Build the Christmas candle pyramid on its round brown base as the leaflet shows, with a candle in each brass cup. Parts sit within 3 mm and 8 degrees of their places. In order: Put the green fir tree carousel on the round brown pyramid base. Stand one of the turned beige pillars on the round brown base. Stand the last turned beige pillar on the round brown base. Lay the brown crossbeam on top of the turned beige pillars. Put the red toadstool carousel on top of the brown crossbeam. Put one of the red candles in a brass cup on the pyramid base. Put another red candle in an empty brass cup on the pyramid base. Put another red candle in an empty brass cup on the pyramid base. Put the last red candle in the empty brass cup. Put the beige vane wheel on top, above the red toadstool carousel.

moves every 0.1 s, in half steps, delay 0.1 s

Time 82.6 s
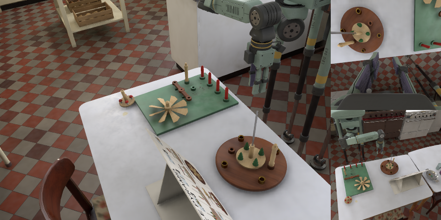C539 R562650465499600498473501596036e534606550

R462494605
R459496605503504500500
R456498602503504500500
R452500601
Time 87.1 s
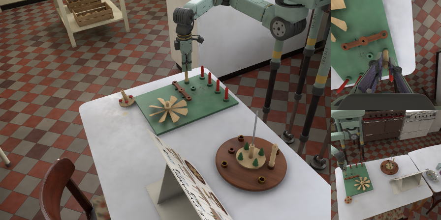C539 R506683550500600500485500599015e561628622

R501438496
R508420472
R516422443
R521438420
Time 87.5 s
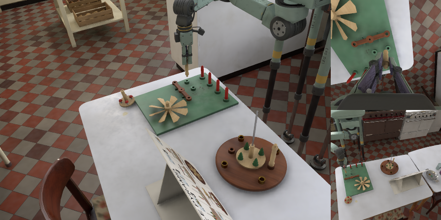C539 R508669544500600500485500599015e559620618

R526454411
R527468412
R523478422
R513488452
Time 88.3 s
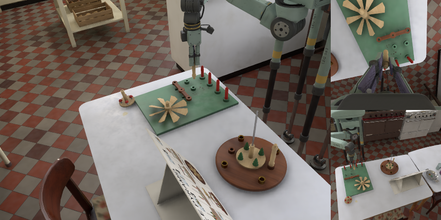C539 R514661523500600500485500599015e550613605

R516490440
R523488419e471474441
R527490406e468474433
R528490402e466478426
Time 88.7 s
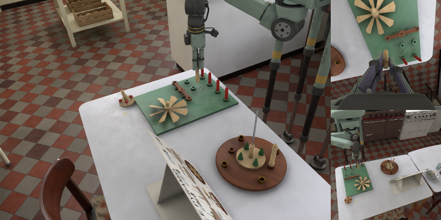C539 R519658508500600500485500599015e544608593

R528492402499500501500e466488423
R530496401e458516417
R530498398e461518411
R530502398
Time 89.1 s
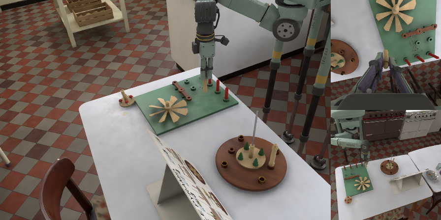C539 R525657487500600500485500599015e536609575

R530504401
R530506401
R528510399
R528514399
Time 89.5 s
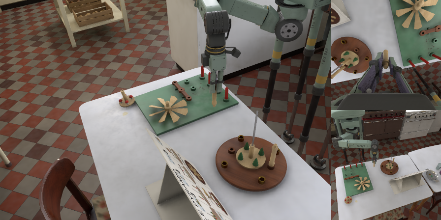C539 R532659465500600501485499599015e533608554

R528516402
R528522402
R527530406
R526542413
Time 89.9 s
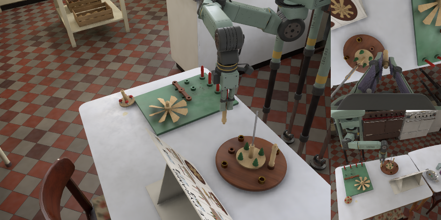C539 R538663444500600501485499599015e534611534

R523550422
R513550449
R507546473
R501528490
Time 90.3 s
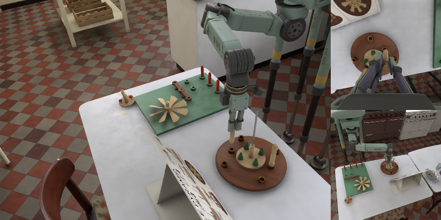C539 R542674432500600500485500599015e536616522

hold
hold
hold
R501508501
R501516501501500501500
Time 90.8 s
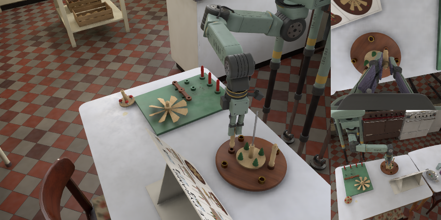C539 R542675432499600500485500599015e535617522

R500520500
R500520500
R500520500
R500518500
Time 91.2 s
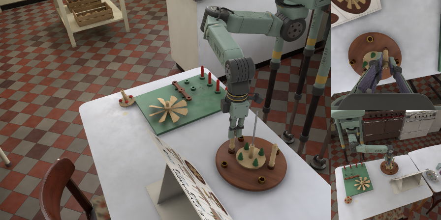C539 R542680432499600501485499599015e535619522

R500510500
hold
hold
R500502500500500500521
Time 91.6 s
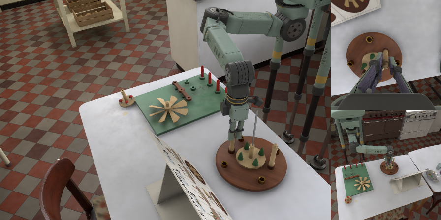C539 R542681432499600500485499599015e535619522

hold
hold
hold
hold
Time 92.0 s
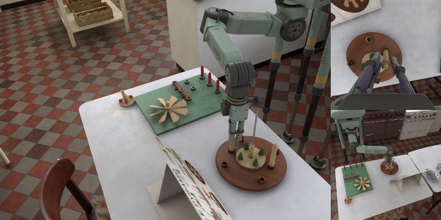C539 R542681432499600500485499599036e535619522

hold
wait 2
R500470500500500500496
R500440503500502500500
R495420517499512501500
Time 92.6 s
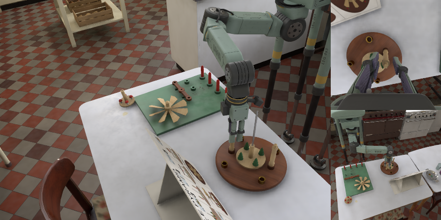C539 R542677432499600500485500599033e535616522

R485418536500522503500
R473438565500530503500
R464466585500534503500e487480582
R458484601501538504500e482500594
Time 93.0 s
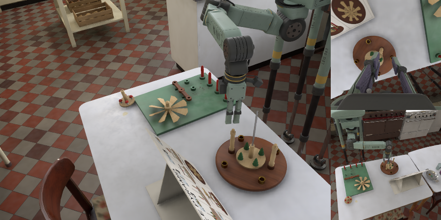C539 R537662445496600500506500600032e535609535

R458496601503538503500
R456506602503538503500
R455510604503538503500
R459516600503536503500
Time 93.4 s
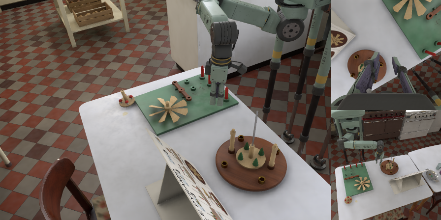C539 R528662464494600502530500596032e533608555

R458520601503536503500
R458524601503536503500
R459526597503536503500
R459530597503538503500
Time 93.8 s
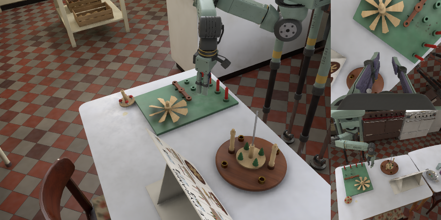C539 R519666485492600505554500584032e536609574

R460534595503536503500
R459540594503536503500
R460546592506538503500
R464554585506536503500
